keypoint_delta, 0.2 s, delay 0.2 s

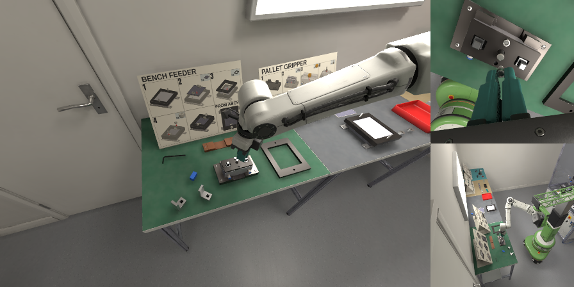R 93 451 318, 0 100 0, 59 0 81, 8. Base. Head -22 50. Camera 568, 0 77 64, 100 0 0

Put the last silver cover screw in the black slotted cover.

R500521490509500504492501495 E499499
